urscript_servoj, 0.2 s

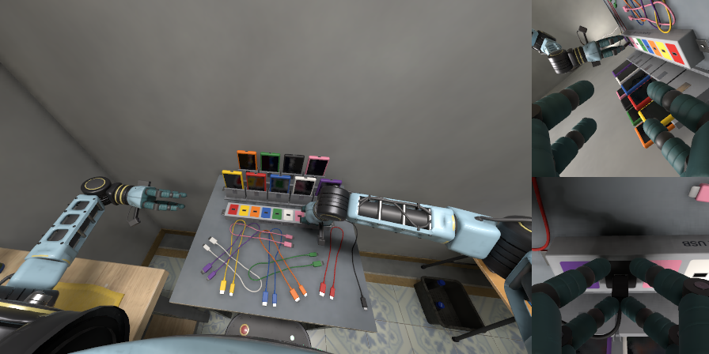R joints 70 42 -95 115 48 -75 -10, 455 -115 64, 36 0 -93, 0 100 0, 14, tips 19 -15 131, 19 15 131, -19 8 128, -19 -9 129. L joints -2 50 8 79 127 -96 -131, 406 323 155, 11 -97 -21, 58 23 -78, 42, tips 19 29 131, 19 -29 131, -19 -29 131, -19 29 131. Torso joints 742. Base. Camera 128 12 621, 66 8 -74, 13 -99 0
servoj([1.2203, 0.7342, -1.6577, 2.0111, 0.8291, -1.3163, -0.1755]) # right
rq_move(222) # right
set_thumb([0.019, -0.015, 0.131]) # right
set_index([0.019, 0.015, 0.131]) # right
set_middle([-0.019, 0.008, 0.128]) # right
set_ring([-0.019, -0.009, 0.129]) # right
servoj([-0.0295, 0.8665, 0.1322, 1.3830, 2.2176, -1.6757, -2.2946]) # left
rq_move(159) # left
set_thumb([0.019, 0.029, 0.131]) # left
set_index([0.019, -0.029, 0.131]) # left
set_middle([-0.019, -0.029, 0.131]) # left
set_ring([-0.019, 0.029, 0.131]) # left
set_torso([0.742])
set_base([0.000, 0.000, 0.0000])

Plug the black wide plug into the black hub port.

servoj([1.2036, 0.7256, -1.6671, 1.9803, 0.8230, -1.2947, -0.1849]) # right
set_middle([-0.019, -0.012, 0.117]) # right
set_ring([-0.019, 0.012, 0.117]) # right
servoj([-0.0217, 0.8664, 0.1272, 1.3793, 2.2163, -1.6758, -2.2912]) # left
rq_move(158) # left
set_base([0.000, 0.000, 0.0001])
